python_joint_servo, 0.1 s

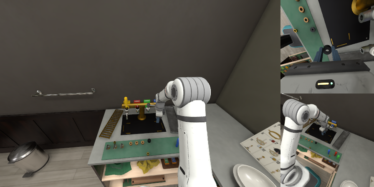R joints -9 31 102 1 47 -80, 585 88 195, -1 1 -100, 100 -1 -1, 28. Torso joints 552. Base. Camera 12 162 806, 84 11 -53, 13 -99 0
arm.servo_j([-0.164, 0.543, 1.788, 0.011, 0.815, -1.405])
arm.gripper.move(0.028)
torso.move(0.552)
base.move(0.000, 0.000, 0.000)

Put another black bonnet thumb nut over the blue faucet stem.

arm.servo_j([-0.144, 0.594, 1.574, 0.009, 0.975, -1.735])
arm.gripper.move(0.000)
